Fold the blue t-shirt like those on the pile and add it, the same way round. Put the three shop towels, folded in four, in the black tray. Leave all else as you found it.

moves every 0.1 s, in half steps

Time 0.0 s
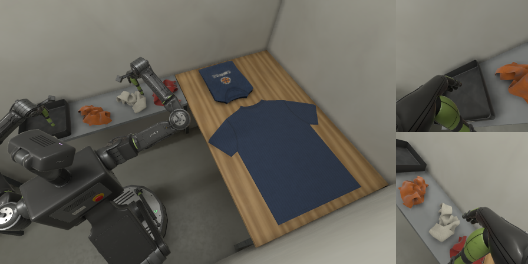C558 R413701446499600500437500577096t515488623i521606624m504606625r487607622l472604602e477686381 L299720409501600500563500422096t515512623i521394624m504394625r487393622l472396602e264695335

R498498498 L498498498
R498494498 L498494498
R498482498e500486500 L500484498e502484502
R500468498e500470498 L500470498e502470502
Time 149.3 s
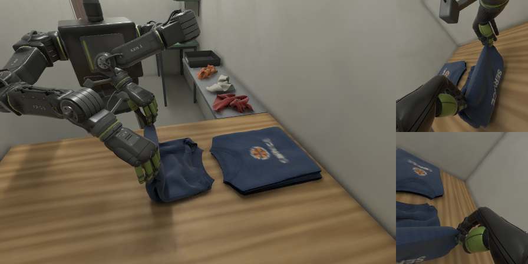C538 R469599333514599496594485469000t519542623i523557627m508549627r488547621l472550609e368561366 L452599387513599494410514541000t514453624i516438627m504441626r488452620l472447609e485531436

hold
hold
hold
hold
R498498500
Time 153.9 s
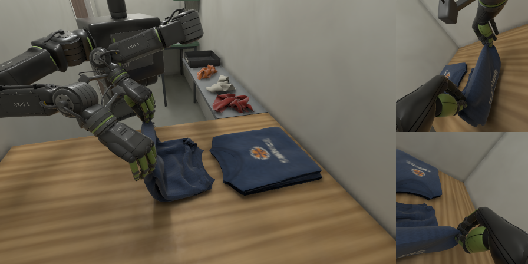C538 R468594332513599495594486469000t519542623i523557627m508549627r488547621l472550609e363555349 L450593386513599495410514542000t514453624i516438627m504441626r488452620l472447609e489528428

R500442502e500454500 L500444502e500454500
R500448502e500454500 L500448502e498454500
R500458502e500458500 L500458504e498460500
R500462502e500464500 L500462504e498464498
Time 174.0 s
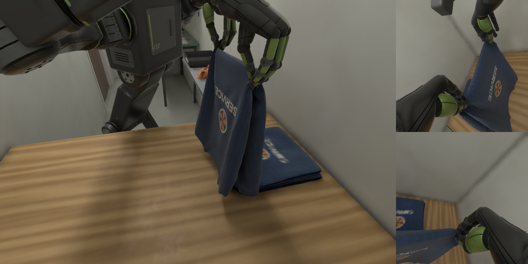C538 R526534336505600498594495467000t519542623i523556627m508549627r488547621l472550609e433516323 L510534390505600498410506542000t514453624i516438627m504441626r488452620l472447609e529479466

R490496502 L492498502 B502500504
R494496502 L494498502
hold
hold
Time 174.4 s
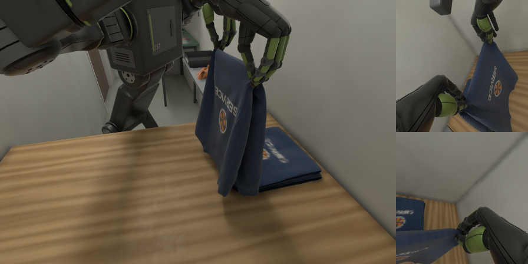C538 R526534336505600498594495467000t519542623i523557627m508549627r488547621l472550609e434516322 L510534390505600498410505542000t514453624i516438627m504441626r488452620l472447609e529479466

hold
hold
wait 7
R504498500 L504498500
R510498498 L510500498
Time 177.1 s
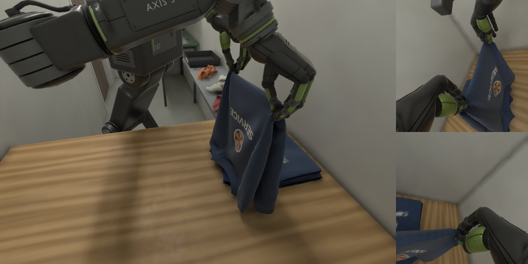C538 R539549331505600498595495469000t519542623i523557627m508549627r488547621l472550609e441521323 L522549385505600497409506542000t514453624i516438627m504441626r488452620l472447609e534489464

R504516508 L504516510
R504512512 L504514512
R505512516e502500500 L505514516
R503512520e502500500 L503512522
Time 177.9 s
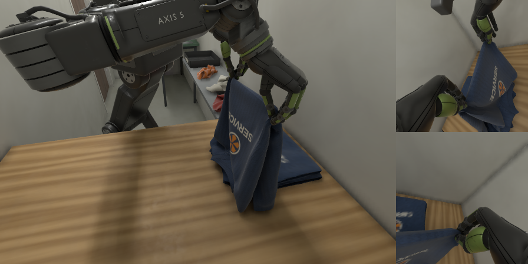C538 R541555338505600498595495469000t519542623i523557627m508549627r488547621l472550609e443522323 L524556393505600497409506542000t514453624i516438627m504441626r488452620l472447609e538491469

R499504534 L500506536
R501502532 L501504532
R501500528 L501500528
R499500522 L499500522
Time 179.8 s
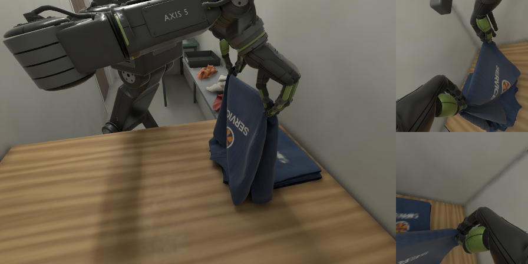C538 R541555345505600498595495469000t519542623i523557627m508549627r488547621l472550609e445522323 L523555399505600497409506542000t514453624i516438627m504441626r488452620l472447609e540490473

R487474487 L487474487502500500500
R487472487 L485474487e483484485
R485470485 L485472487
R483472487502502500500 L483470487
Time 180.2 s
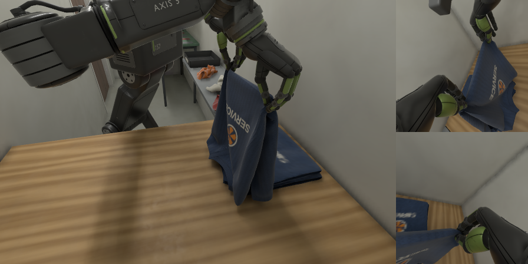C538 R538550341505600498595495469000t519542623i523557627m508549627r488547621l472550609e442521323 L521550395505600499409505542000t514453624i516438627m504441626r488452620l472447609e537487470

R483472487 L483472487
R484472489500500500500 L484474489
R482472489 L482474489
R480474489 L480474489
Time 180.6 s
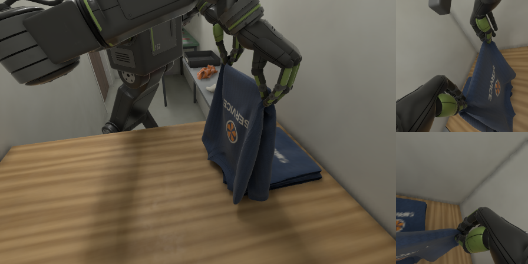C538 R535545338505600499595495468000t519542623i523557627m508549627r488547621l472550609e439519323 L518545392505600499409505542000t514453624i516438627m504441626r488452620l472447609e534485467

R480474489 L480474489
R480474489 L478474491
R480476491 L480476493
R482478493 L482480493
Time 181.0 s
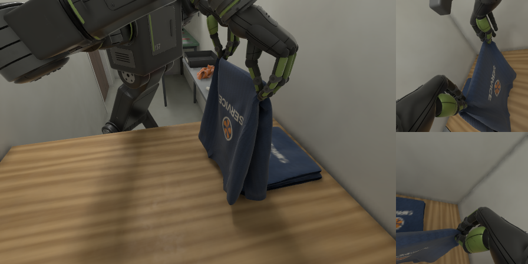C538 R531540335505600499595495468000t519542623i523557627m508549627r488547621l472550609e435519322 L513540389505600499409505542000t514453624i516438627m504441626r488452620l472447609e530482464

R484482495 L484484495
R488486497 L488488499
R492490500 L494492500
hold
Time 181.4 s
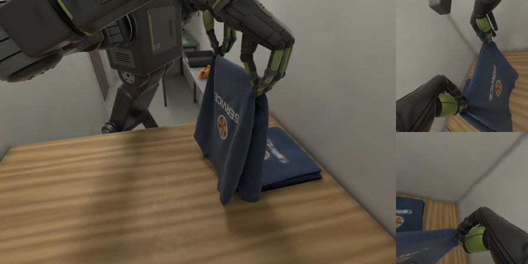C538 R528537333505600499595495468000t519542623i523557627m508549627r488547621l472550609e433518322 L510537387505600499409505542000t514453624i516438627m504441626r488452620l472447609e528481463

hold
R500498504
hold
hold
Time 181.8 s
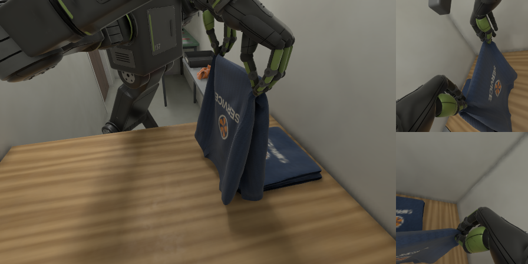C538 R528537333505600499595495468000t519542623i523557627m508549627r488547621l472550609e433518322 L511537387505600499409505542000t514453624i516438627m504441626r488452620l472447609e528481463

hold
R500496506 L498496506
hold
hold
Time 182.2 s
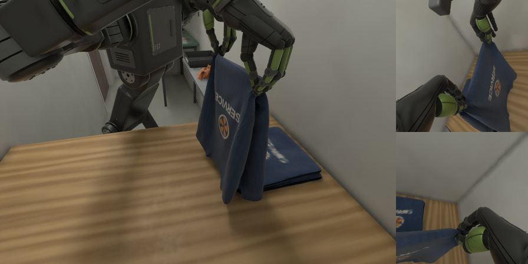C538 R528537334505600499595495468000t519542623i523557627m508549627r488547621l472550609e434518322 L510537388505600499409505542000t514453624i516438627m504441626r488452620l472447609e528481463

hold
L498498502
hold
hold
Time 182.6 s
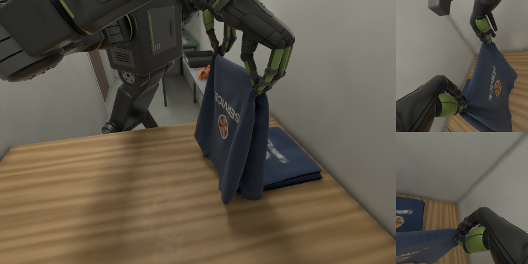C538 R528537334505600499595495468000t519542623i523557627m508549627r488547621l472550609e434518322 L510537387505600499409505542000t514453624i516438627m504441626r488452620l472447609e528481463

hold
hold
hold
hold
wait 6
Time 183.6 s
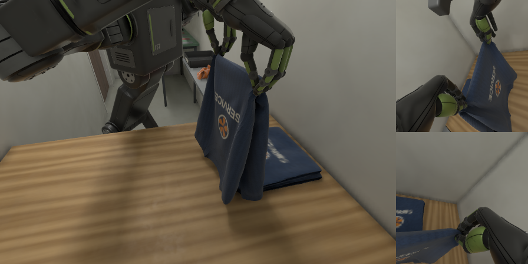C538 R528537334505600499595495468000t519542623i523556627m508549627r488547621l472550609e434518322 L510537387505600499409505542000t514453624i516438627m504441626r488452620l472447609e528481463

R500504502e496496500 L498504504
R500512504 L500512506
R502516504 L502518506
R504520504 L504522506
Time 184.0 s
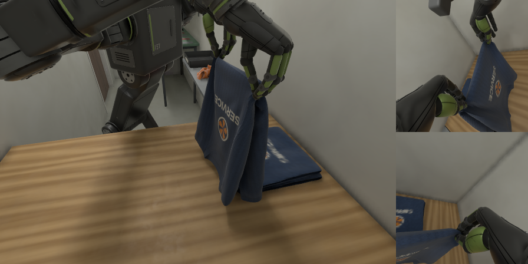C538 R528540334505600499595495468000t519542623i523556627m508549627r488547621l472550609e433518322 L511539388505600498409505542000t514453624i516438627m504441626r488452620l472447609e529482463

R506524504 L508526508500498500500
R508528506 L510528508
R510526506 L510528508e508510502
R512524507 L510526510
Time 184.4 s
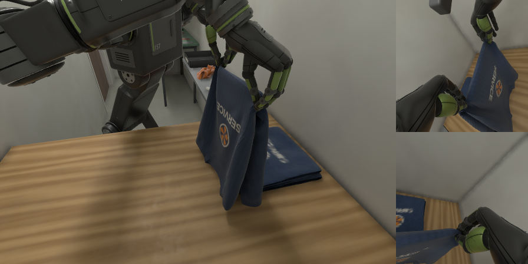C538 R530546334505600499595495468000t519542623i523556627m508549627r488547621l472550609e434520322 L513546388505600499409505541000t514453624i516438627m504441626r488452620l472447609e531485463

R516522507 L512522509498500500500e518524503
R518520509 L516522509e528538503
R520520511 L522520511e524532505
R522518511 L525520513
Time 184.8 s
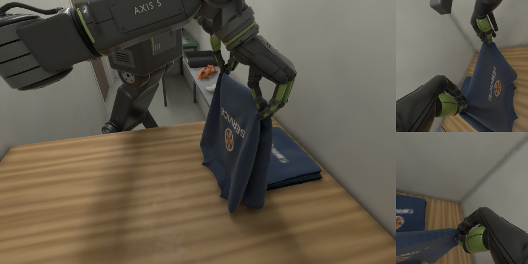C538 R534551336505600499595495468000t519542623i523556627m508549627r488547621l472550609e437522322 L517551390505600498409505541000t514453624i516438627m504441626r488452620l472447609e536491464

R524518511 L523520513
R522518511 L521518513
R522518509 L521518513
R522518509 L522520511
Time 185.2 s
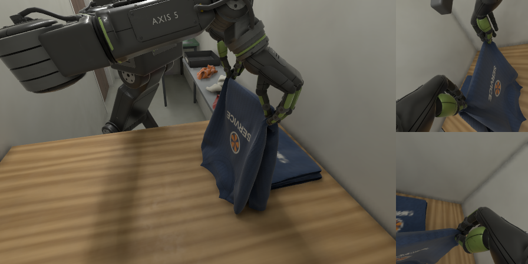C538 R540556337505600499595495468000t519542623i523556627m508549627r488547621l472550609e442523323 L522556392505600498409505541000t514453624i516438627m504441626r488452620l472447609e539493467

R522518511 L522520511
R522518511 L522518511
R520518509 L523518513
R520518511 L521520513
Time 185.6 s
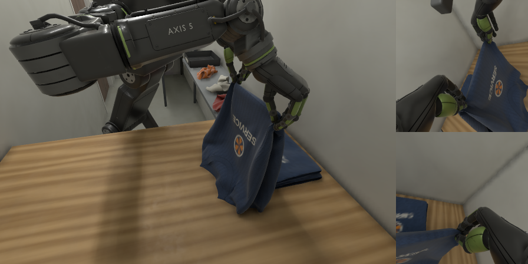C538 R545560339505600499595495468000t519542623i523557627m508549627r488547621l472550609e446525324 L527560393505600498409505541000t514453624i516438627m504441626r488452620l472447609e542496470

R522518511 L521520513
R522516511 L522518511
R520514509 L520516509
R518514507 L518514509
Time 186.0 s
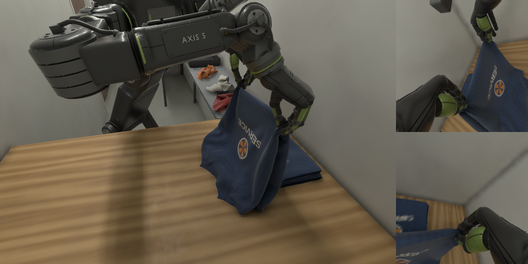C538 R550565341505600499595495468000t519542623i523557627m508549627r488547621l472550609e451526325 L532565395505600498409505541000t514453624i516438627m504441626r488452620l472447609e544499472

R514512507 L514510509
R510506508 L510508508
R506500504
R500498502
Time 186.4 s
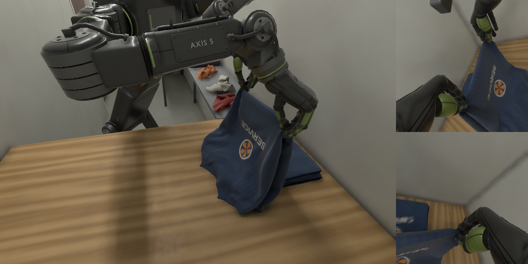C538 R552567342505600499595495468000t519542623i523557627m508549627r488547621l472550609e453527326 L535567396505600498409505541000t514453624i516438627m504441626r488452620l472447609e545501474

Re500496498 L498498504
hold
hold
R500498502498500500500
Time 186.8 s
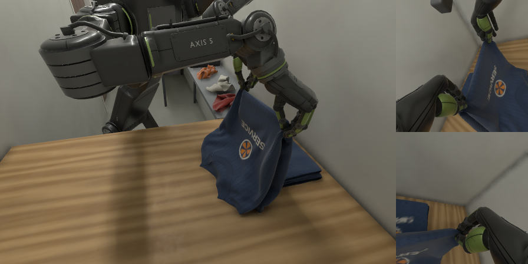C538 R552567342505600499595495468000t519542623i523557627m508549627r488547621l472550609e453527326 L535567396505600498409505541000t514453624i516438627m504441626r488452620l472447609e545501474

hold
hold
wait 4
R502500504 L504502506
R508506508 L510506508
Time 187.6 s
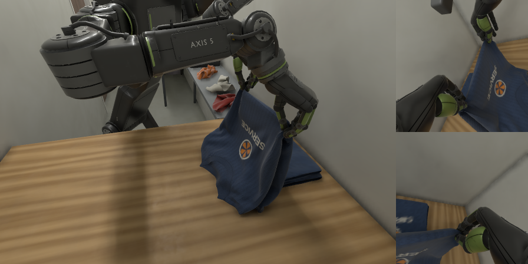C538 R553567342505600498595494468000t519542623i523557627m508549627r488547621l472550609e454527326 L535567396505600497409505541000t514453624i516438627m504441626r488452620l472447609e545501474

R514512509 L514510509
R518514511500500498500 L518514511
R522516511 L521518513500500498500
R522518511498498498500 L521518513
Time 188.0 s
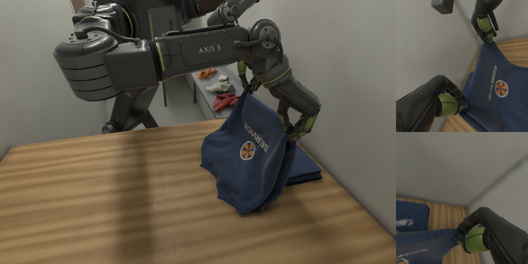C538 R557571343506600498595494468000t519542623i523557627m508549627r488547621l472550609e457528327 L539571398505600498409506541000t514453624i516438627m504441626r488452620l472447609e547503476

R522518511498498498500 L523520513500498498500e504508510
R522518511 L523520513
R523520513500500498500 L523518513500500498500
R524520511e522502511 L525518513498500498500
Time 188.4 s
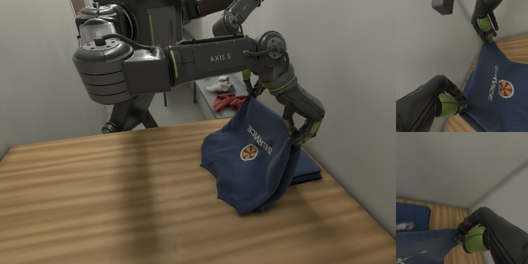C538 R561575345507600498595493469000t519542623i523557627m508549627r488547621l472550609e462531329 L543575399506600498409507540000t514453624i516438627m504441626r488452620l472447609e548505479

R525520513498500498500e525506513 L525520515
R524518511e523510513 L523520513500500498500
R522520511500498498500 L523520513
R522520511 L523522513
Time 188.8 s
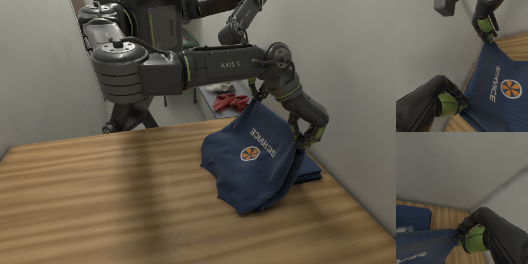C538 R567580348508600497595492470000t519542623i523557627m508549627r488547621l472550609e467532332 L550580402508600497409508540000t514453624i516438627m504441626r488452620l472447609e550508482

R522520511 L523520513
R523520513 L523522515
R523520513 L523522515
R522520511 L523520513
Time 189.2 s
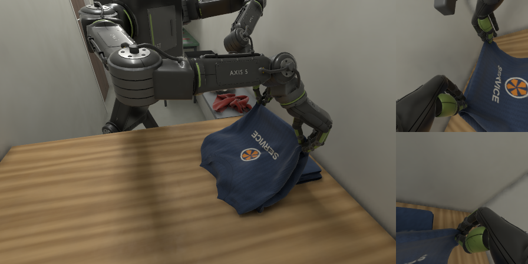C538 R573585350508600497595492470000t519542623i523557627m508549627r488547621l472550609e471535335 L555585404508600497409508540000t514453624i516438627m504441626r488452620l472447609e551511485

R522520509 L523520513
R522520511 L523520513
R520520511 L521520513
R520520511 L521522513
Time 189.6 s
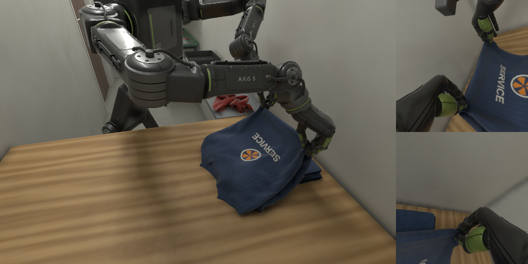C538 R578590352508600497595492470000t519542623i523557627m508549627r488547621l472550609e476538339 L560590406508600497409508540000t514453624i516438627m504441626r488452620l472447609e552515487

R523520513 L523522513e502512506
R522520511 L523522513e502510508
R520518509 L520518511e502512506
R516516509 L516516511
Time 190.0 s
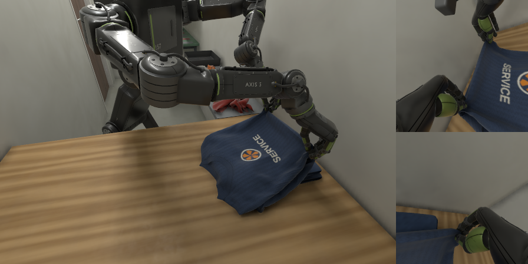C538 R583595354508600497595492470000t519542623i523557627m508549627r488547621l472550609e481540343 L565595408508600497409508540000t514453624i516438627m504441626r488452620l472447609e553517489

R512512507 L512514509
R508508506 L510510508
R504502504
hold
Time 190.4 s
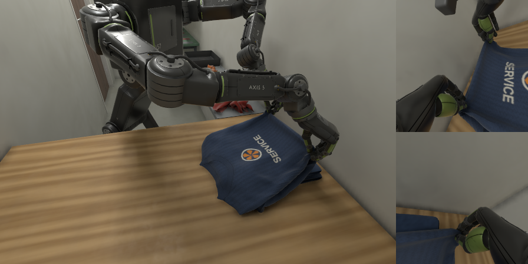C538 R585598355508600497595491470000t519542623i523557627m508549627r488547621l472550609e483542346 L568598410508600497409508540000t514453624i516438627m504441626r488452620l472447609e553519491

hold
L498498502
hold
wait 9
R502498502 L502498504500498498500
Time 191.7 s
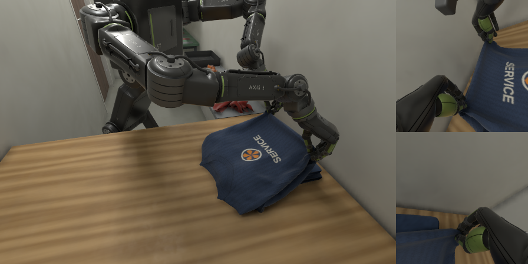C538 R585598355508600497595491470000t519542623i523557627m508549627r488547621l472550609e483542346 L568598410508600497409508540000t514453624i516438627m504441626r488452620l472447609e553519491

R508500506498500498500 L508500508
R514502509 L514502511498498498500
R518502511500500498500 L521502513498498498500
R523502515500500496500 L523502515498498498500
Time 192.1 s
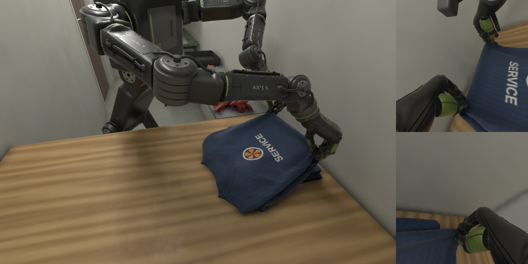C538 R589599357510599497595490471000t519542623i523557627m508549627r488547621l472550609e486542349 L572598411509599496408510539000t514453624i516438627m504441626r488452620l472447609e554520492

R523502513 L523502515500498498500
R521502513498500496500 L523502515500498496500
R520502511 L523502515498498496500
R520502511500498498500 L523504515498498496500e500500506
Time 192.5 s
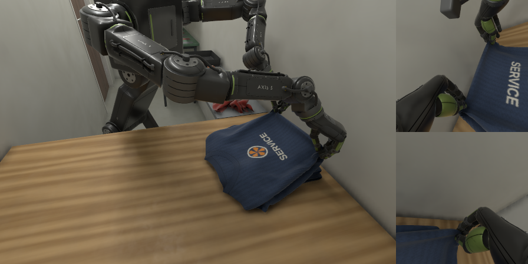C538 R595600359512599496595488471000t519542623i523557627m508549627r488547621l472550609e490543354 L577600414511599495408512537000t514453624i516438627m504441626r488452620l472447609e554521495

R521500513500498496500 L523502513e500500504
R514502509 L516500509500498498500
R510500506 L510500508500498498500
L504498506500498498500
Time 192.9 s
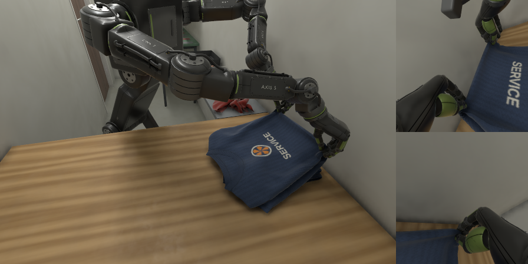C538 R598600361513599496595486472000t519542623i523557627m508549627r488547621l472550609e493544358 L580600415513599495408514536000t514453624i516438627m504441626r488452620l472447609e554521496

hold
hold
L498498500
hold
hold
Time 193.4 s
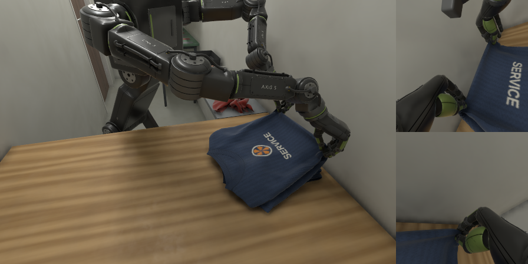C538 R598600361513599496595486472000t519542623i523557627m508549627r488547621l472550609e493544359 L581600416513599495408514536000t514453624i516438627m504441626r488452620l472447609e554521496

R496502500 L498502502
R496514500e504512504 L498514502e500516498
R498530500e504530504 L498530502e500534498
R498542500e504546506 L496542502e500548500
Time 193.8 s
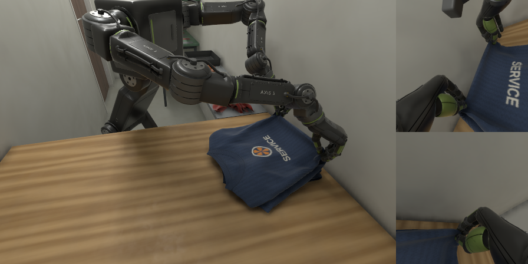C538 R598606361513599496595486472000t519542623i523557627m508549627r488547621l472550609e493547359 L581605416513599495408514536000t514453624i516438627m504441626r488452620l472447609e554524496

R496544502e502550506 L498544502e500550500
R496540502e502546506 L498542502e500546498
R498532500e502538504 L498532500e500536498
R498516500 L498516500
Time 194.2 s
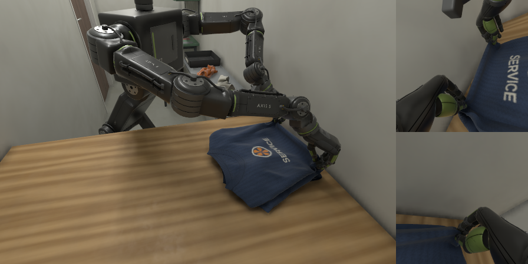C538 R598614361513599496595486472000t519542623i523557627m508549627r488547621l472550609e493556359 L581614416513599495408514536000t514453624i516438627m504441626r488452620l472447609e554534496

hold
hold
hold
hold
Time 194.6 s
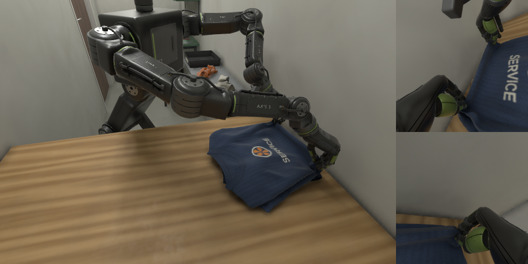C538 R598614361513599496595486472000t519542623i523557627m508549627r488547621l472550609e493557359 L581614416513599495408514536000t514453624i516438627m504441626r488452620l472447609e554534496

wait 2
R500498502500500498500 L500500504
R504502504498500496500 L504502506498500498500
R508506508498500496500 L510506508498498496500
R512508509498500494500 L512508509498496494500
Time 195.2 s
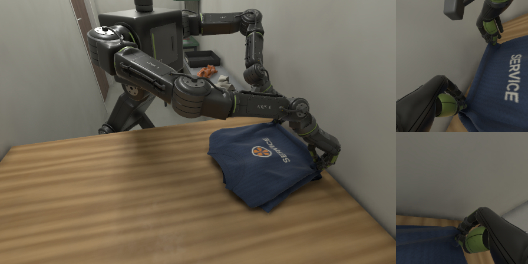C538 R600615362515599495595484472000t519542623i523557627m508549627r488547621l472550609e494558360 L582615416514599494408516535000t514453624i516438627m504441626r488452620l472447609e554535497

R514508511498500494500 L514508511498496494500
R512508511498500494500 L514508511498498494500
R508504508500500494500 L512506509498498494500
R506502506500500496500 L508504508
